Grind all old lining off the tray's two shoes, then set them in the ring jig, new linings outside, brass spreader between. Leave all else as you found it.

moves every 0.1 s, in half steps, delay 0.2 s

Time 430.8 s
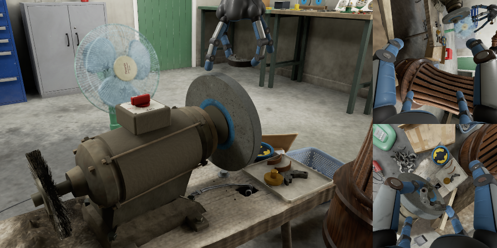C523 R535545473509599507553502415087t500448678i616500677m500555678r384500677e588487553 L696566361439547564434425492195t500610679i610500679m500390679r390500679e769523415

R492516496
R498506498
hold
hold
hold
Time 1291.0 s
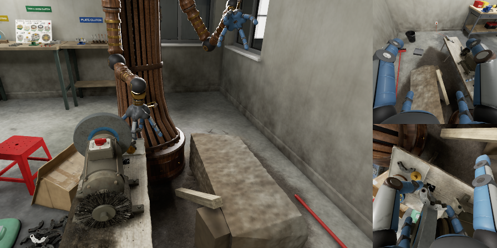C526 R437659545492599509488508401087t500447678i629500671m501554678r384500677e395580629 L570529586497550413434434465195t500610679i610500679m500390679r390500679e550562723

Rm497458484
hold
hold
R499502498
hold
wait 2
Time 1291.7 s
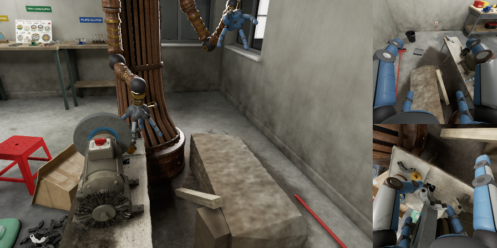C526 R437659545492599509488508401087t500447678i629500671m501554679r384500677e395580629 L570529586497550413434434465195t500610679i610500679m500390679r390500679e550562723

hold
hold
R497500499
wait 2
R510502503
R519502506m495459483
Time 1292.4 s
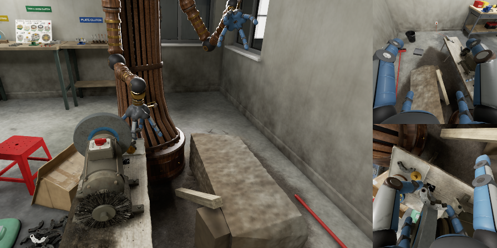C526 R437659545492599509488508401087t500447678i629500671m502554679r384500677e395580629 L570529586497550413434434465195t500610679i610500679m500390679r390500679e550562723

R519500504
Rm500458483
hold
Rm503458483
hold
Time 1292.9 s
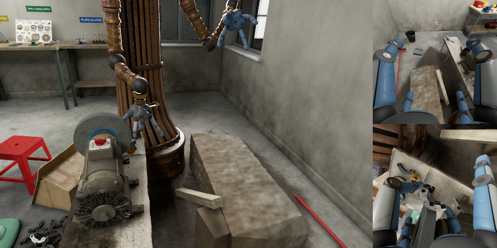C526 R439659545492599509488508401087t500447678i629500671m497554679r384500677e395580629 L570529586497550413434434465195t500610679i610500679m500390679r390500679e550562723

R504504500
R507506502
R507504502
hold
hold
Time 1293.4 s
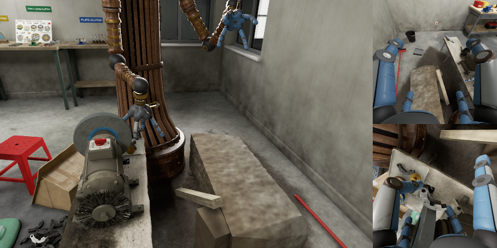C526 R440660545492599509488508401087t500447678i629500671m499554679r384500677e395580629 L570529586497550413434434465195t500610679i610500679m500390679r390500679e550562723

hold
R526482514499496498500
R544456526497490497500
R527418531496482495500
R494388530495474493500
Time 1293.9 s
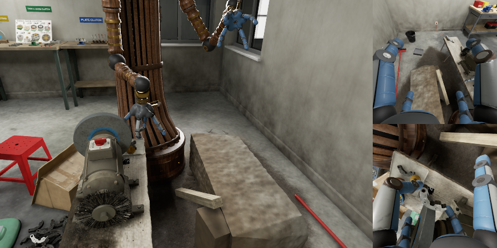C526 R445653549493600507493506400087t500447678i629500671m500554679r384500677e394580630 L570529586497550413434434465195t500610679i610500679m500390679r390500679e550562723

R475376529495466491500
R468378523495458493500
R462404506500446496500
R455436489504438499500
R461466483504444500500
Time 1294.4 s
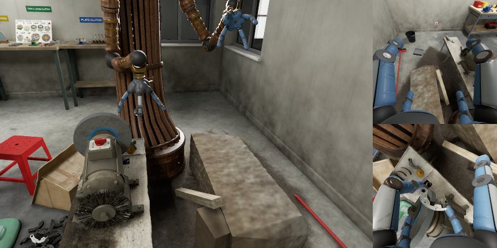C526 R438624554499600501527501404087t500447678i629500671m500554679r384500677e386579638 L570529586497550413434434465195t500610679i610500679m500390679r390500679e549562723

R470484483504458500500
R477492485504466500500e492500490
R480492486503468501500e482498486
R484496491503474501500e471498485
R490500495503484501500e463496486
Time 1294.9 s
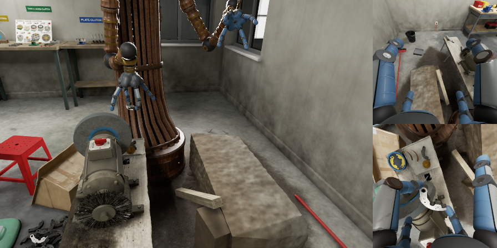C526 R430619550499600504564504423087t500447678i629500671m499554679r384500677e385579635 L570529586497550413434434465195t500610679i610500679m500390679r390500679e549562723

R494500496501490502500m502458483e459494483
R495496493500492500500e459494481
R495498493500492500500e465496486
R496498495500490500500e470494490
R496500495500490500500m499458483e473494491
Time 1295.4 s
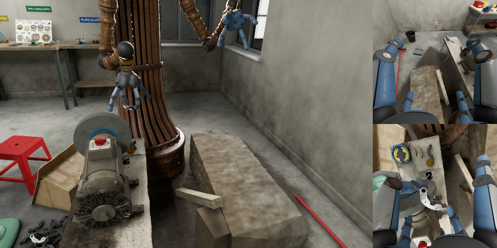C526 R427618549498600505573505432087t500447678i629500671m502554679r384500677e377578629 L570529586497550413434434465195t500610679i610500679m500390679r390500679e550562723

R496500495500490500500e473494491
R494500496500490500500e473494491
R496498495500490500500e476494492
R496498495500492500500e476494492
R494498496502490499500e476494492
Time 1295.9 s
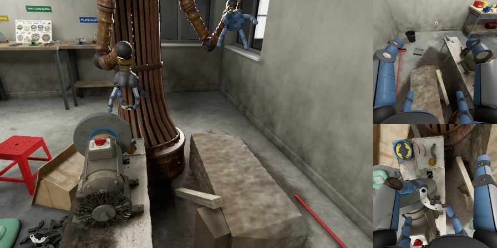C526 R425617548498600505579504439087t500447678i629500671m501554679r384500677e372577626 L570529586497550413434434465195t500610679i610500679m500390679r390500679e550562723

R494500496502490499500
R496500495500490500500e478494493
R493498492500486500500e469490486
R480494486504468499500e453484473
R466492479506452498500e441478462
